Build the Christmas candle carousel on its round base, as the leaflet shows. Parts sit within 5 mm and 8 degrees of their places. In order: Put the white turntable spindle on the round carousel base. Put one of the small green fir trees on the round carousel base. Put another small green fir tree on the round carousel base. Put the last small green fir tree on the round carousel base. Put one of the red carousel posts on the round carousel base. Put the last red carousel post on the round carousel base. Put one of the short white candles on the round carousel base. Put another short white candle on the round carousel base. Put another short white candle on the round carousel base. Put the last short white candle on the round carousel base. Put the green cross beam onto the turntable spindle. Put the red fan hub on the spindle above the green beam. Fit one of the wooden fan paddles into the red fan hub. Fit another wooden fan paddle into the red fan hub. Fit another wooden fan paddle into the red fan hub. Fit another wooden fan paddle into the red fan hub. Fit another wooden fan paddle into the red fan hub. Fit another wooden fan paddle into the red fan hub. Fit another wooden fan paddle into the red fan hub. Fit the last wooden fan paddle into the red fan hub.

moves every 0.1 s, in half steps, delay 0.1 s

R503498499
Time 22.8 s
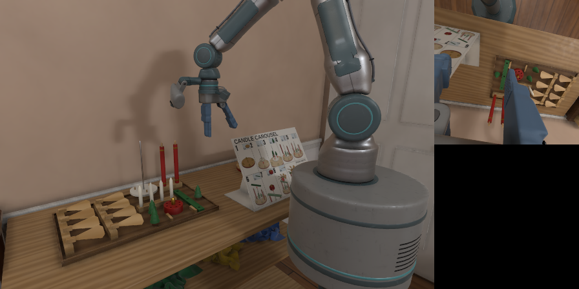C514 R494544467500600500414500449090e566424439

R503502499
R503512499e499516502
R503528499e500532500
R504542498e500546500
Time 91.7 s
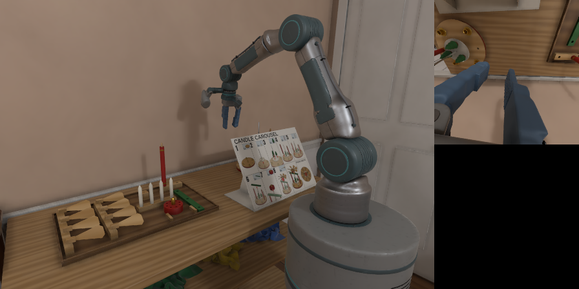C514 R506554553493598520406500466034e564463467

R395506439499490502500
R395506440499490502500
R394506443499490502500
R393506444499490502500
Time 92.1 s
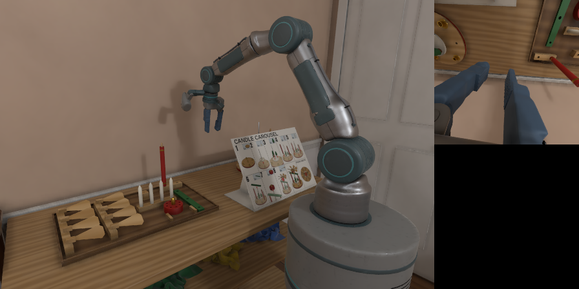C514 R485556541492598520409501459034e555466465

R392506448499490502500
R391506450499490502500
R392506453499490502500
R391506455499490502500
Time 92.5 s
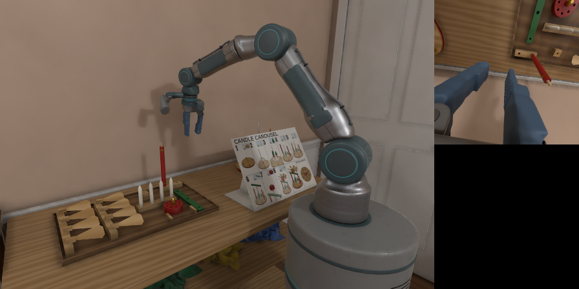C514 R463557531490598519411500454034e542473464

R391506457501492503500
R402504463501492503500
R422502471
R450500482499496502500
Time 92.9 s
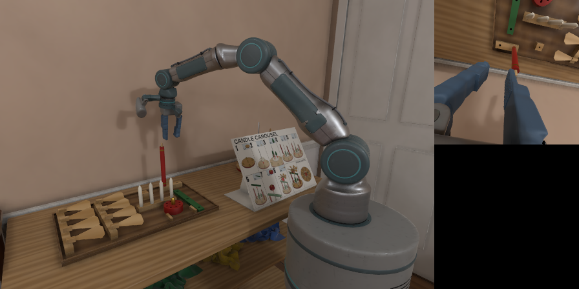C514 R441559523489598518414500448034e529483464

hold
R499498497
R504496500
hold
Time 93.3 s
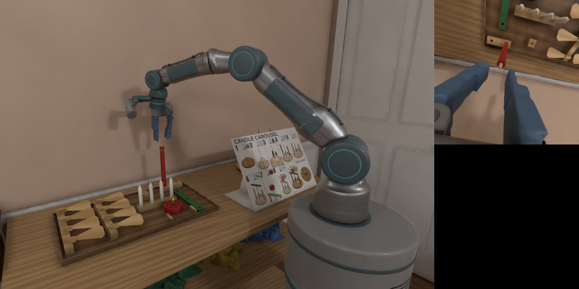C514 R437559521489598518415500448034e527485464

R503500499
R503520499
R504540500502500501500
R504558500
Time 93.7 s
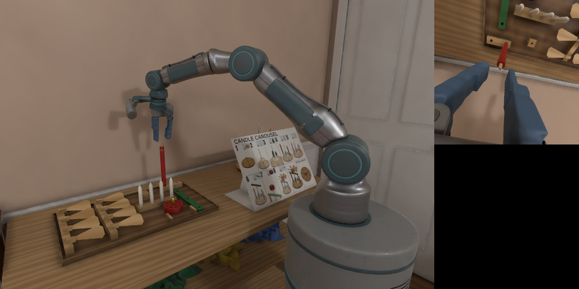C514 R436562521489598518415500448034e526486465

R504560500
R506550501
R508536502
R506516501
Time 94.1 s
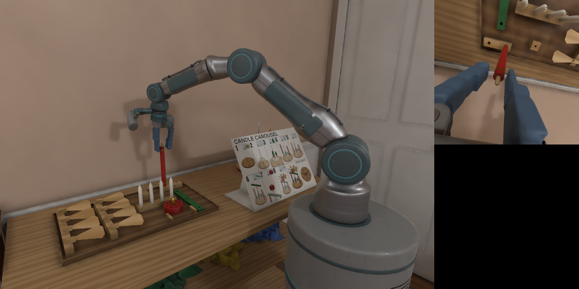C514 R437573522488598519415500447034e525487466

R503504499
hold
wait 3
R506496499
R507496500
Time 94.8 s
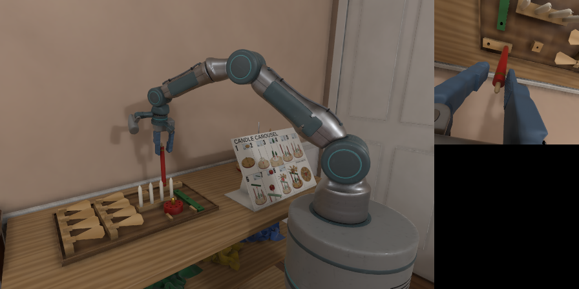C514 R437575522488598519415500447034e525488466

R508496502
hold
hold
hold
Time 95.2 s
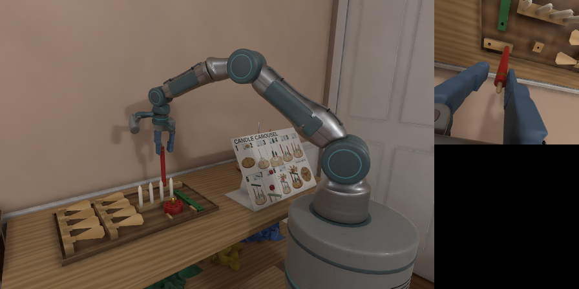C514 R438575522488598519415500448034e526487466

R502496497500500500466
hold
hold
R504498500
hold
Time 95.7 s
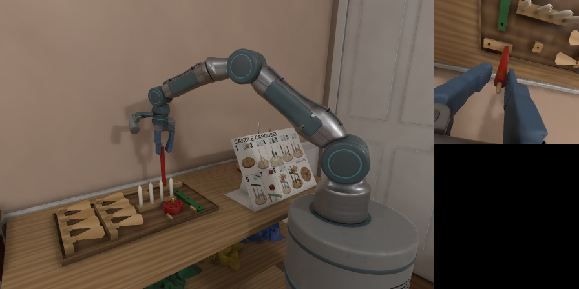C514 R437575522488598518415500448019e526487466

hold
R503488499
R503464499
R515446507
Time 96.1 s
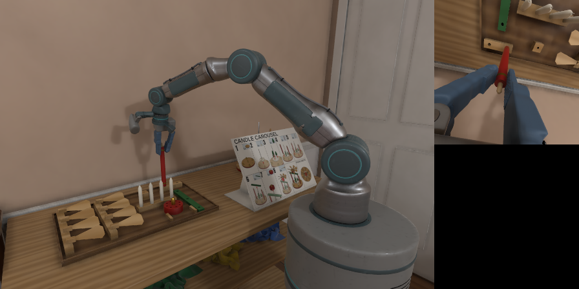C514 R438574522488598518415500448018e526487466

R545450523
R574470543
R595486556
R602496560
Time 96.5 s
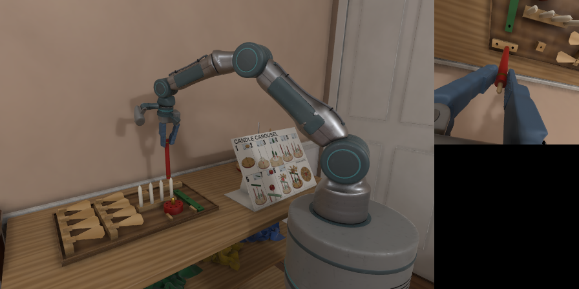C514 R447566528488598518415499447018e535480467

R602498560
R602498560
R602498560
R604500561
